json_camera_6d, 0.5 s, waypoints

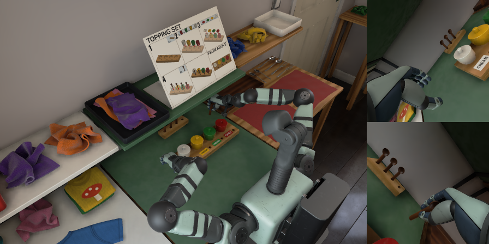R 146 -73 1595, -25 52 82, -68 -69 23, 4, tips 12 30 104, 18 46 105, 4 48 105, -11 41 103. L -52 190 1304, -14 56 81, 59 71 -39, 45, tips 13 -11 105, 18 -68 105, 3 -68 105, -10 -69 102. Base. Camera 1165, -1 -73 -69
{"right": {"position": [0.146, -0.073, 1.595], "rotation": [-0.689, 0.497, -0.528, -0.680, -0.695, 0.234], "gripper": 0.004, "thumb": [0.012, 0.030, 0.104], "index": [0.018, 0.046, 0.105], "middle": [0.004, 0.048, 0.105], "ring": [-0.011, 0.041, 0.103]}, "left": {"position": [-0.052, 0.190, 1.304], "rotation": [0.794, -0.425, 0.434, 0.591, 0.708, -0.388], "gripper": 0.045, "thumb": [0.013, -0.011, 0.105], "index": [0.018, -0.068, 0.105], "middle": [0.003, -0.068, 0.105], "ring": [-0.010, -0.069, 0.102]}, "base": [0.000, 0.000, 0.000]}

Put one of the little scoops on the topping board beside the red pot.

{"right": {"position": [0.214, -0.067, 1.572], "rotation": [-0.688, 0.496, -0.530, -0.689, -0.674, 0.265], "gripper": 0.000, "thumb": [0.013, 0.043, 0.100], "index": [0.017, 0.038, 0.102], "middle": [0.004, 0.043, 0.103], "ring": [-0.011, 0.041, 0.103]}, "left": {"position": [-0.051, 0.189, 1.304], "rotation": [0.794, -0.425, 0.434, 0.591, 0.708, -0.388], "gripper": 0.044, "thumb": [0.013, -0.010, 0.104], "index": [0.018, -0.068, 0.105], "middle": [0.003, -0.069, 0.105], "ring": [-0.010, -0.069, 0.102]}, "base": [0.000, 0.000, 0.000]}
